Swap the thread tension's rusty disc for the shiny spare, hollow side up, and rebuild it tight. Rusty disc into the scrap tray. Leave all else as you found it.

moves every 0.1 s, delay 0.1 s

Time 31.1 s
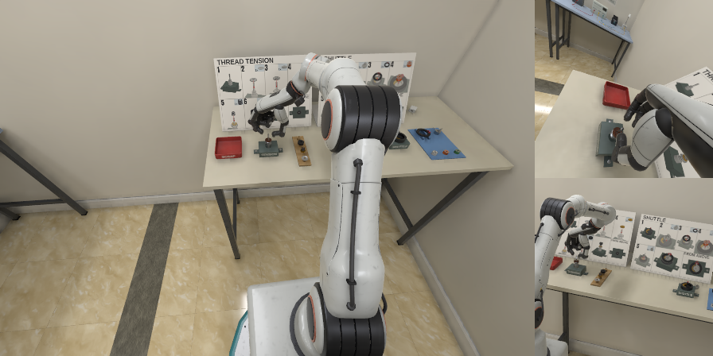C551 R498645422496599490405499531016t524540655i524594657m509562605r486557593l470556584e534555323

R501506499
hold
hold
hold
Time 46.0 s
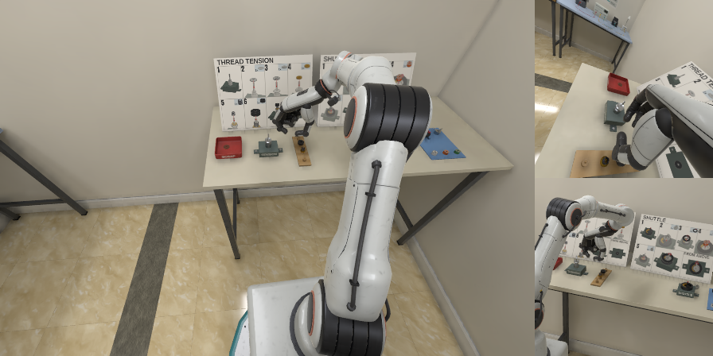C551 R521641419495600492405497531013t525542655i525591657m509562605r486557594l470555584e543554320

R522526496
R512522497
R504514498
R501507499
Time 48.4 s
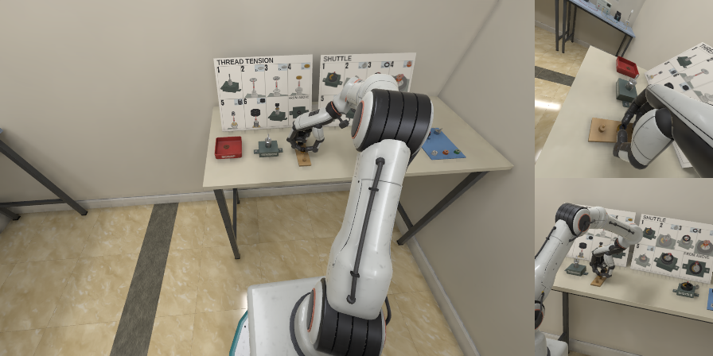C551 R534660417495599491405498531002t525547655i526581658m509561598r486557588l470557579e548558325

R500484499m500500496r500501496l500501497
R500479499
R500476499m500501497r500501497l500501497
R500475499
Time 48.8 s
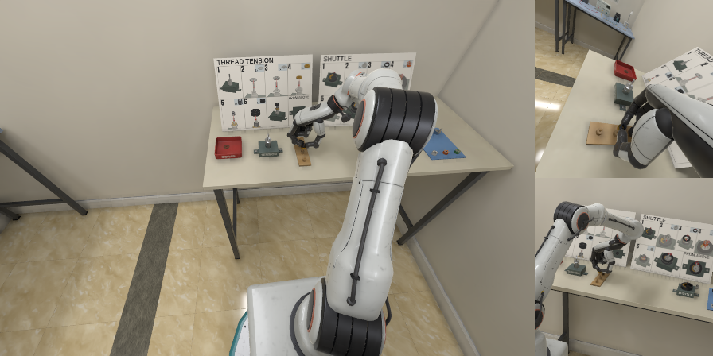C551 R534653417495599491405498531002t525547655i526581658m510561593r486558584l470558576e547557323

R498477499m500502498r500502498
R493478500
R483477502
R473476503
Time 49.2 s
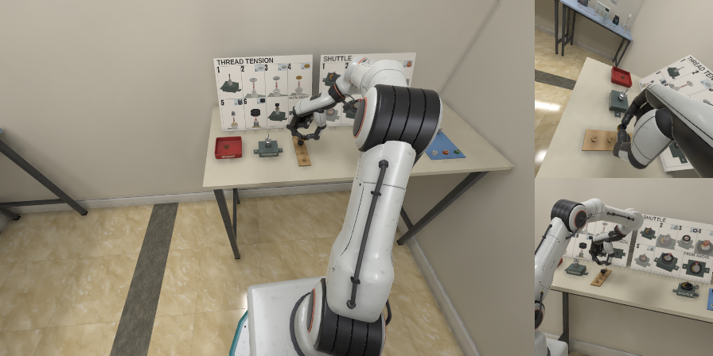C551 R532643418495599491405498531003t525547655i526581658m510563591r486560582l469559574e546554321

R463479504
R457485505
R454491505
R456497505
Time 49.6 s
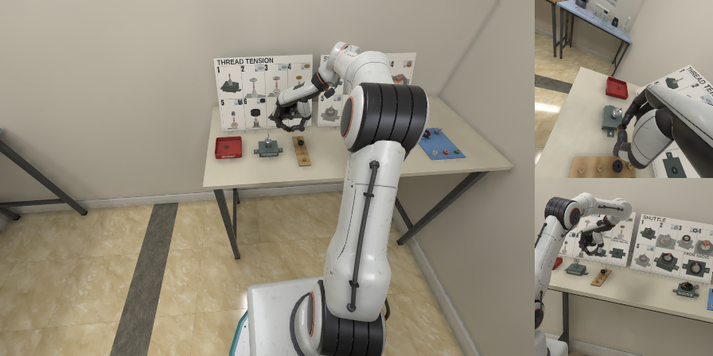C551 R515635420496599490405499531003t525547655i526581658m510563591r486560582l469559574e541553320

R462502504
R469507503
R481509502
R492509501
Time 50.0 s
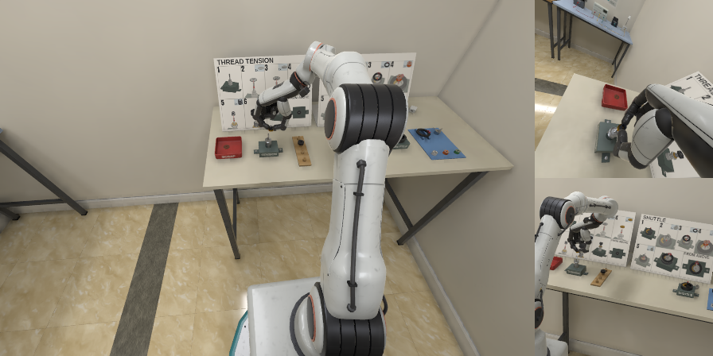C551 R499637422496599490405499530003t525547655i526581658m510563591r486560582l469559574e535554321

R498505500
hold
hold
hold
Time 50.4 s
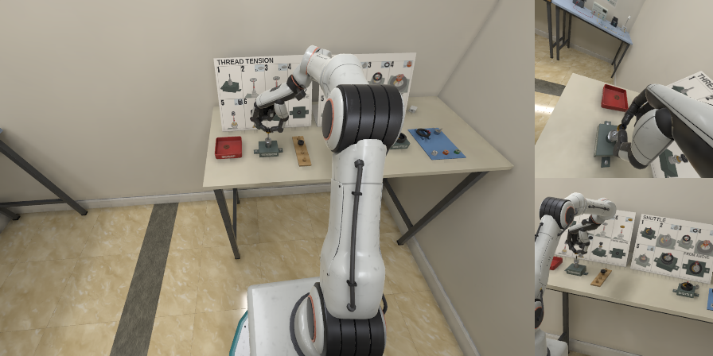C551 R498639422496599490405499531003t525547655i526581658m510563591r486560582l469559574e534554322

R501502499
R501504500
R501505500
R500505499
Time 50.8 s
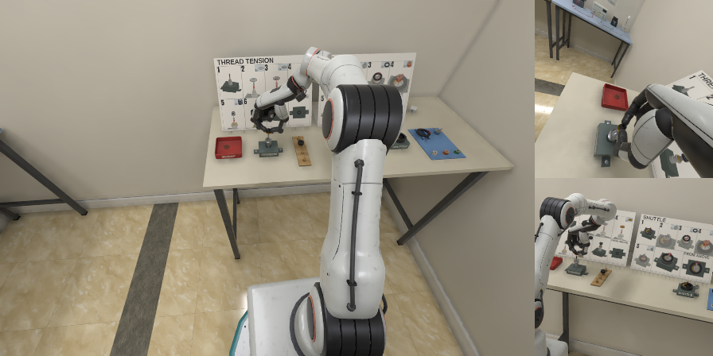C551 R498640422496599491405499531003t525547655i526581658m510563591r486560582l469559574e534554322

R500505499
R500505499
R501503499
hold
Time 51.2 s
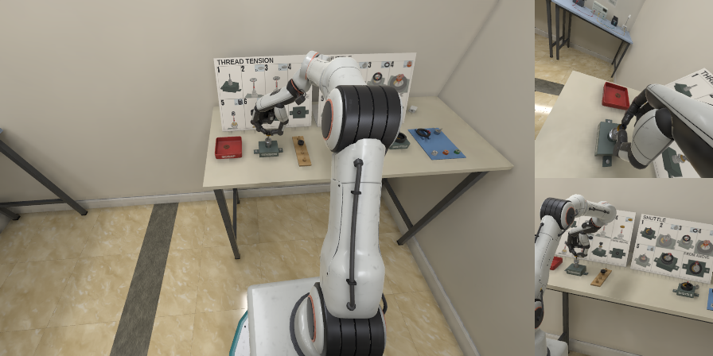C551 R498643422495599490405499531003t525547655i526581658m510563591r486560582l469559574e534555323

hold
hold
R500504499
R500509499
R500512499
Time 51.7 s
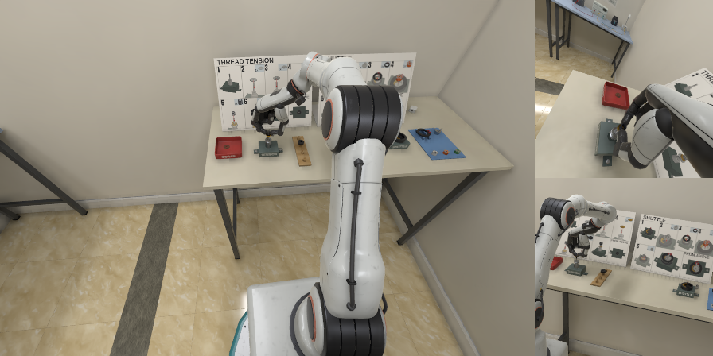C551 R498644422496599491405499531003t525547655i526581658m510563591r486560582l469559574e534555323

R500511499t501504499i501496498
R501508499t500501499i500499499
R501505499t500499500i500501500
Rt500498500i500502500
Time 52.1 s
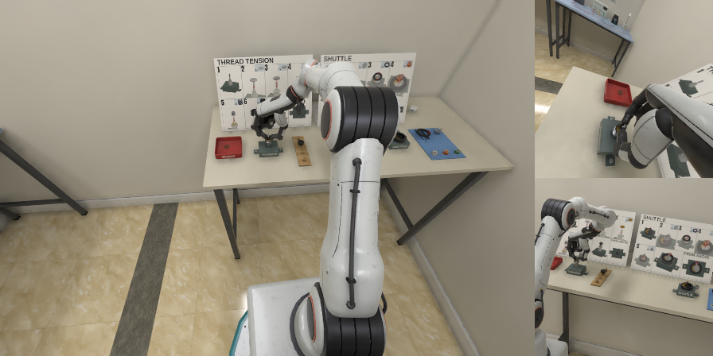C551 R498649422495599490405499531003t525547655i526581658m510563591r486560582l469559574e534556324

Rt500497500i500503500
Rt500497500i499503500
Rt500494500i499509500m500499506r500499503l501498503
Rt500496500m499498510r500500505l501497505
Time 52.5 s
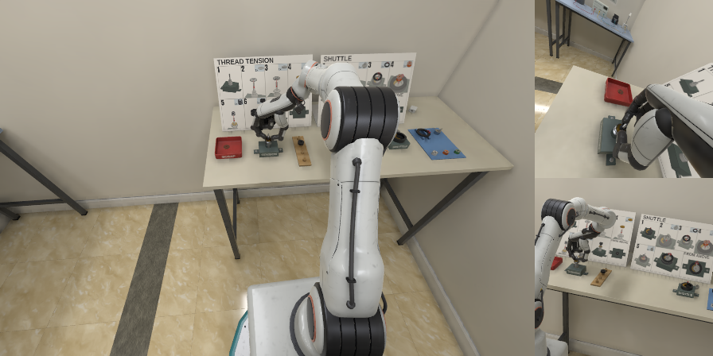C551 R498649422495599491405499531008t525544655i526584657m510563591r486560582l469559574e534556324

Rt500503499i500501499m499499510r500499505l501496505
R500495499t500499500i500502499m500500507l500499506
R500490499t499497500i499504499r499500503l500500505
R500483499m500500503r499500503l500501504
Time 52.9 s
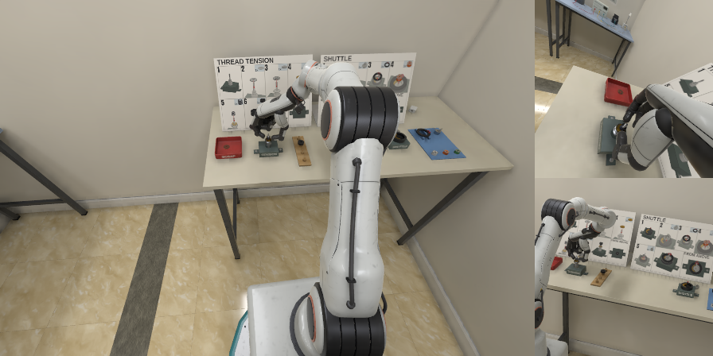C551 R498649422495599491405499531011t525543654i525590657m509562602r486559587l470555580e534556324

R501478499t500498500r500500503
R504477500501500500500r500500503l501500501
R510480500502500499500r500499502l501500501
R522487502r500499502
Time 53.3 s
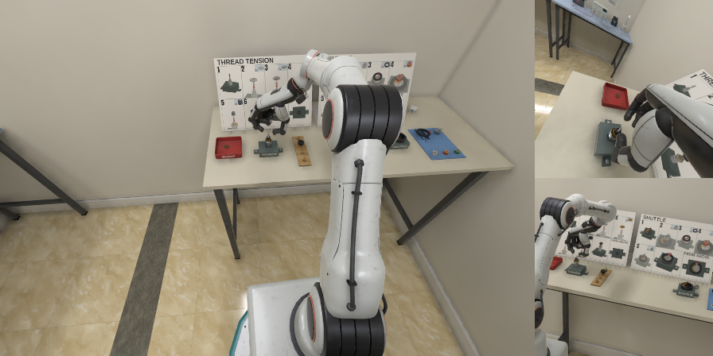C551 R499640423495600491405498531018t524539655i524594656m509562605r486559591l470555584e534554322

R534494504501500499500
R543504506502500499500r500499501
R544512506502500499500
R544520506502500499500
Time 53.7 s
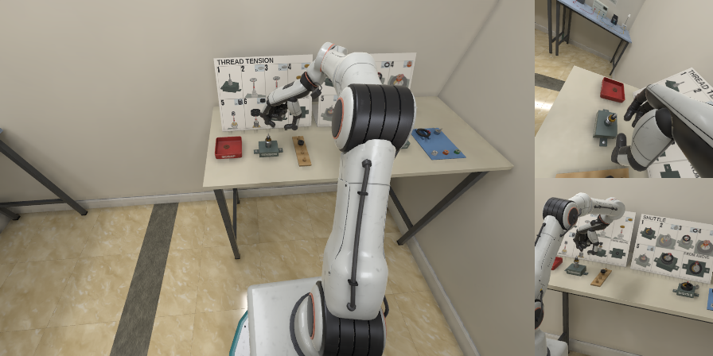C551 R512638425497600495405499530018t524539655i524594656m509562605r486558593l470555585e538554322

R540524505502500499500
R532527504502500499500
R522527503502500498500
R513523501502500498500
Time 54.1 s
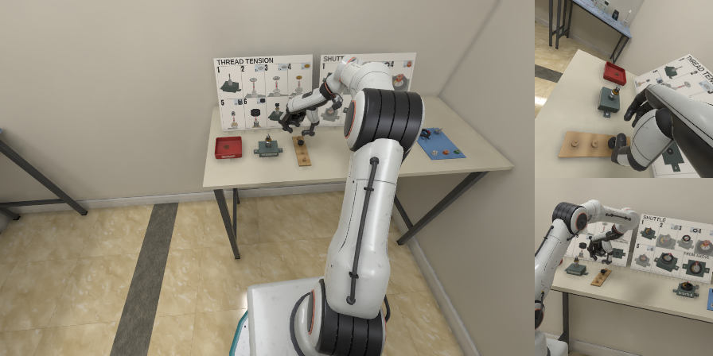C551 R529648428497600497405498530018t524539655i524594656m509562605r486557594l470555585e545558325

R505515499502500498500
R501508499
R500502499
R500499499501500500500
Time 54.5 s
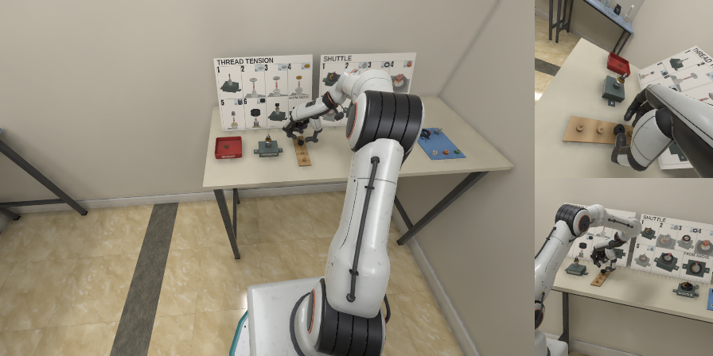C551 R532656428500600500405500530018t524539655i524594656m509562605r486557594l470555585e546560327

hold
hold
R500503499
R500507499
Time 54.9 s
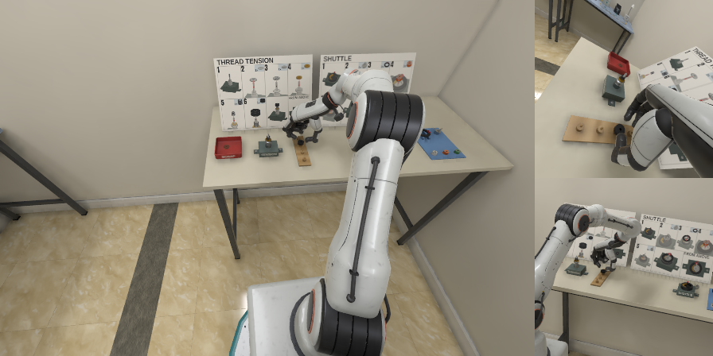C551 R532656428500600500405500530018t524539655i524594656m509562605r486557594l470555585e546560326

R500510499
R499510499t500503500i500497500
R499507499t500505500i500495500
R500503499i501495500
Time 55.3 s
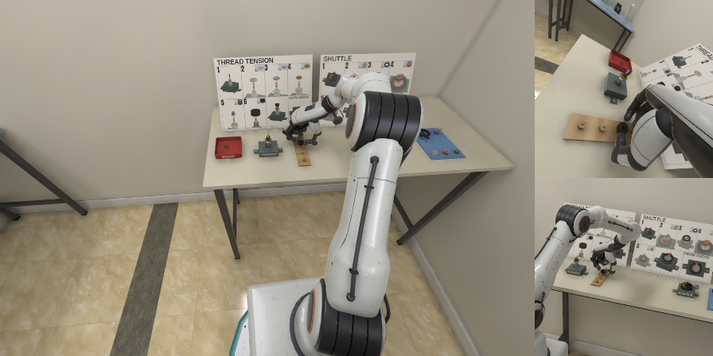C551 R532660428500600500405500531017t524539655i524594656m509562605r486557594l470555585e546561327

Rt500499500i501495500
Rt500497500i501495500
Ri500495500
Ri500495500
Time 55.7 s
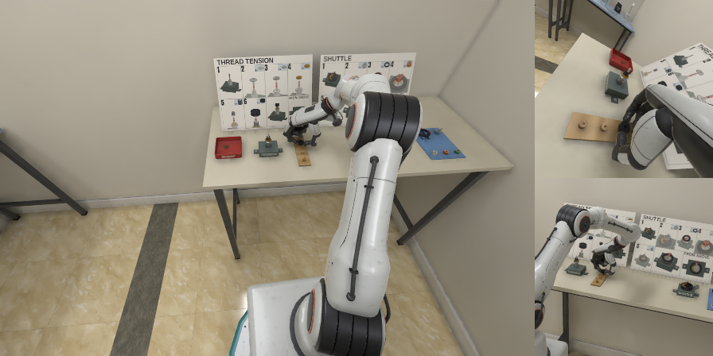C551 R532661428500600500405500530012t524541655i525587657m509562605r486557594l470555585e546561328

Ri500495500
Ri501495500
Rt501506499i501497498m500500499r500500499l500500499
R501496499t501509497i501495496m500500496r500500496l500500496
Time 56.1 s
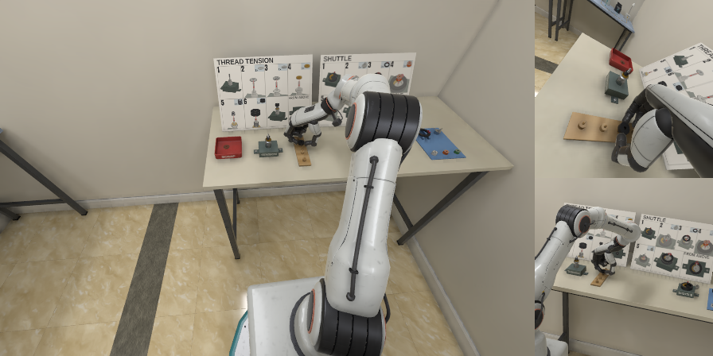C551 R532661428500600500405500530012t524539655i525583658m509562605r486557594l470555585e546561328

R501493499t501512496i501492495m500500495r500500496l501500496
R500486499m500500495r500500496l501501496
R499482499t501510497i502491496m500500495r500500496l501501496
R498479499m500500496r500501496
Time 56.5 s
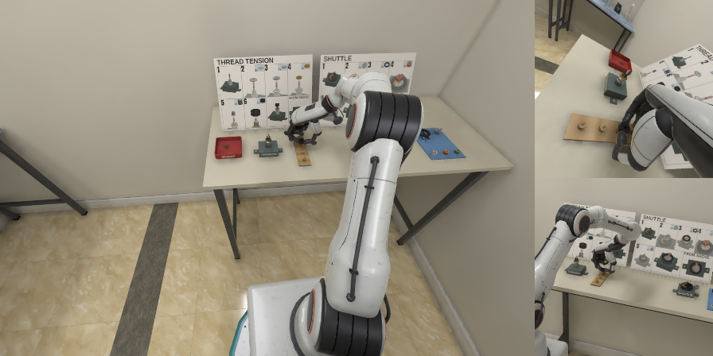C551 R532658428500600500405500530008t524542654i525583656m509562600r486557589l470556580e546560327

R495478498m500500496r500501496l501501497
R486473496i501491496m500500496r500501496l500501497
R476470495m500500496r500501496l500501497
R466472493m500500496r499501496l500501497
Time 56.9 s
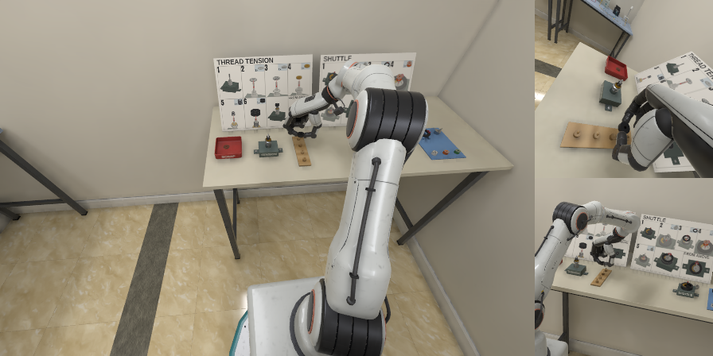C551 R531650428500600501405499531008t524543654i526583656m509562595r486558585l470557577e544557324

R460477492
R457483492499500500500m500502498r499502498l500501498
R456490492
R461497492
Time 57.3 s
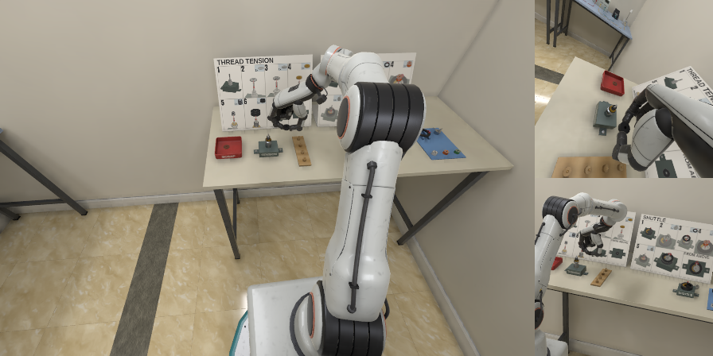C551 R513638425500600500405500531009t524543654i525583656m509562590r486559580l469559573e538552319

R467502493
R480506495
R491508498
R498505499
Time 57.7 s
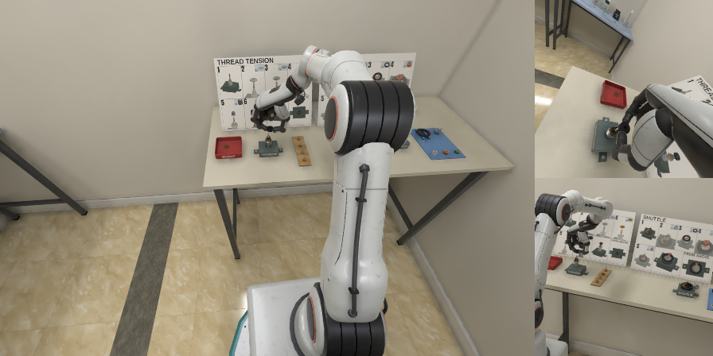C551 R499639422501600499405501530009t524543654i525583656m509564590r485560580l469559572e533550317

hold
hold
R500500499
R500502500
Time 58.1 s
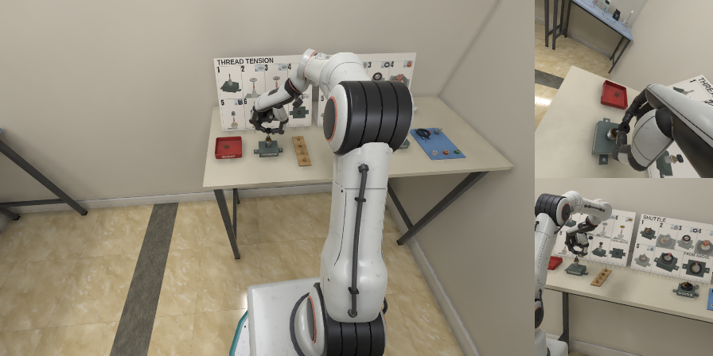C551 R498641422500600499405500531009t524543654i525583656m509564590r485560580l469559572e533550317

R500503500
R501503500
R501504499
R500505499
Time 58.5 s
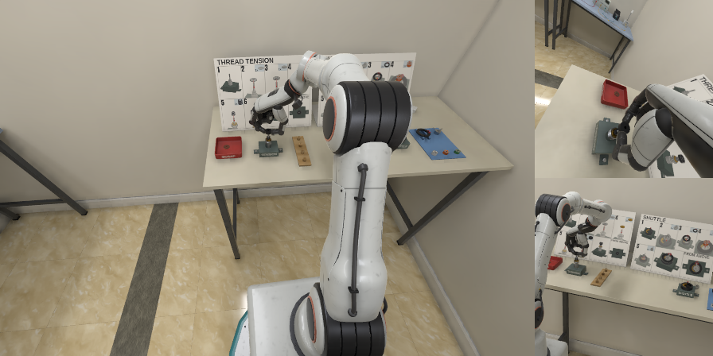C551 R498642422500600499405500530009t524543654i525583656m509564590r485560580l469559572e533551317

R500503499
hold
R501499499501500500500
hold
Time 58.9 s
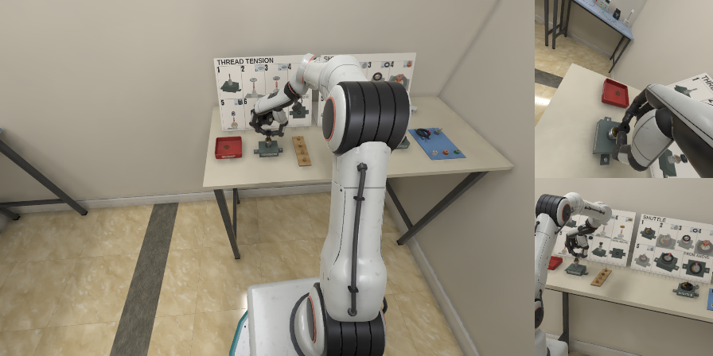C551 R498644422500600499405500531009t524543654i525583656m509564590r485560580l469559572e533551318

hold
R500501499
R500503499500503500500
R501503499500517500500
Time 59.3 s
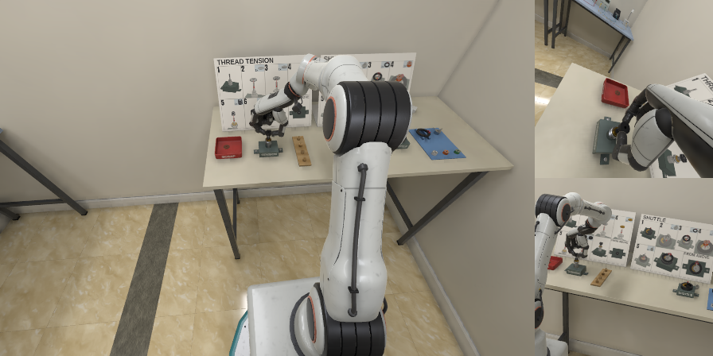C551 R498644422500600500405500531009t524543654i525583656m509564590r485560580l469559572e533551317

R502500499500532500500
R502499499501536500500
R501499499501531500500
R501499498501526500500
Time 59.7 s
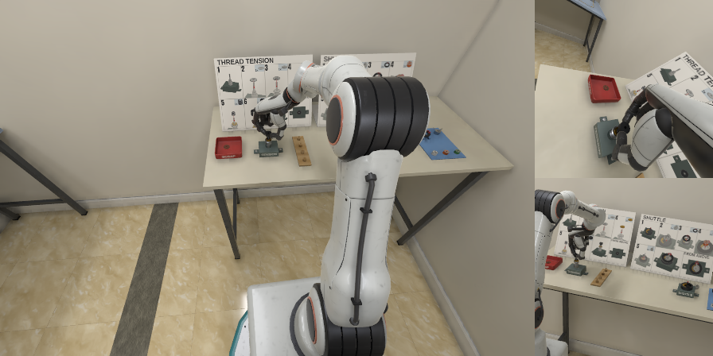C550 R498645423500600499424501564009t524543654i526583656m509564590r485560580l469559572e532545308

R501499498501524499500
R501499498501523499500t501508497i501493497m500500499r500501499
R500499498501516499500t500503499i500497499
R500498499t500499500i500500499m500500501r500499500
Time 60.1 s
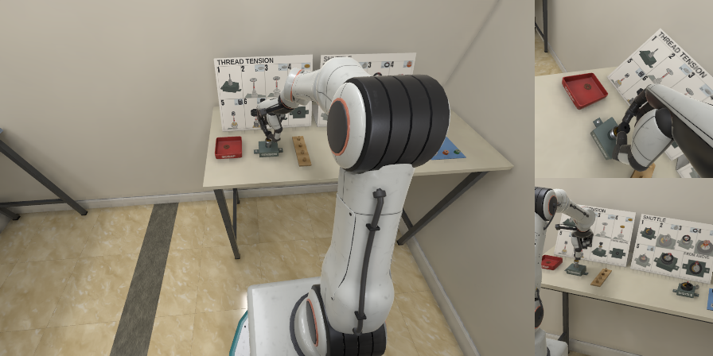C551 R499645422500600499453501588009t524543654i525583656m509564589r485560580l469559572e530541301

R500498499i500501500m500500501r500499500
R500498499t501498500i500501500
R500497499501494500500t501498500i500502500
R500497499500488500500t500496500i499505499m500500501r500500501l500500501
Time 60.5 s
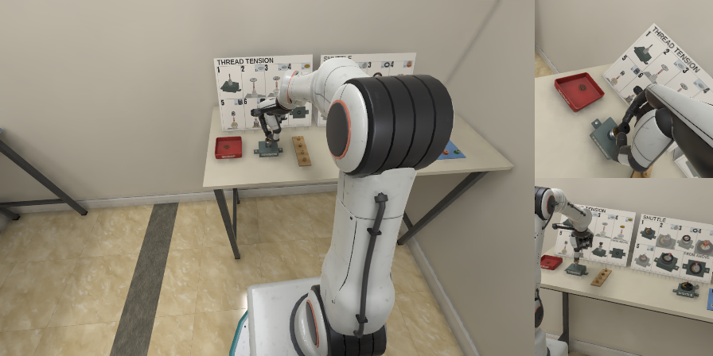C551 R499645422500600500458500591012t524540655i525585657m509564590r486559579l469559572e529541299

R501496499500485500500t499491501i498513499m500498507r500500505l500499502
R501495499500485501500t496488508i498516503m500499508r500499505l501497507
R502494498500485501500t496488515i497517514m500500509r500498509l501498504
R502494497500485500500t499487518i498516521m500500508r500499506l501498507
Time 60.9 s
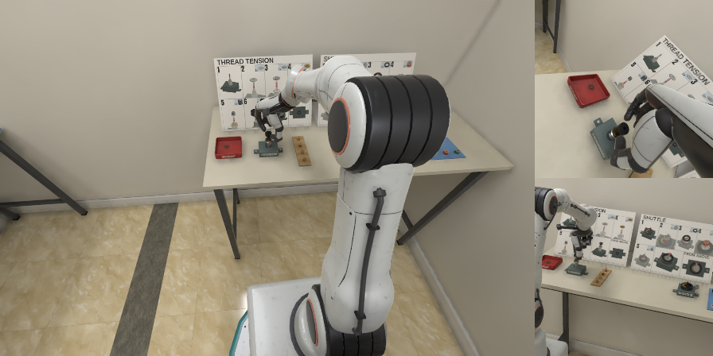C551 R499643422500600500440500580027t523531657i524598657m509562596r486559584l469557575e531542302

R504494496500485500500t502486512i499514515m500499506r500500505l501499505
R506494495500485501500t501482506i500515506m500499504r500500503l501499505
R509494493500485501500t501483502i500516501r500500503
R512494492499485500500t503484501i500515501l500500502
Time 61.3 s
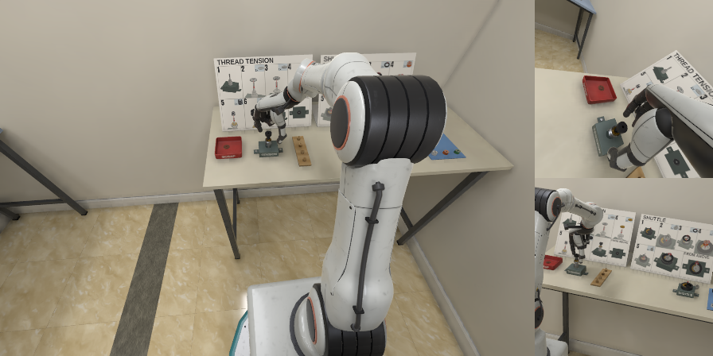C551 R500641421500600501423500564057t522512676i521619678m509561605r486558591l470555583e532543305

R513495493499485500500t503491500i500509500r500500502
R514497494499485500500t498497500
R513498497499485500500
R511499499499485500500
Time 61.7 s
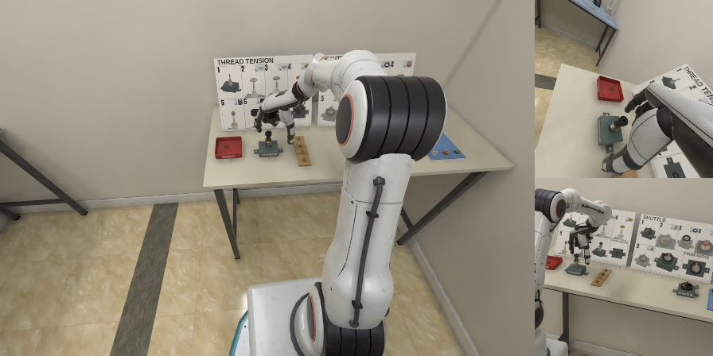C551 R505639418500600502411499545079t524497677i521634678m509561605r486558594l469555584e535545308

R506500500499490500500
R503500499499496500500
hold
hold
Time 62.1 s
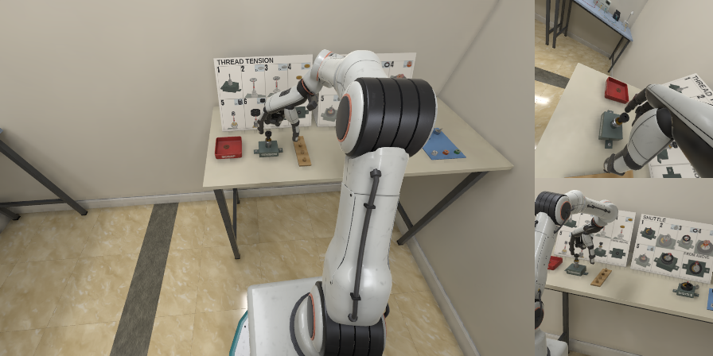C551 R508639418500600502405499531078t521498677i521634678m509561605r486558594l469555585e536547312

R511501504498500500500
R522502508
R526501504
R523500495i500497501
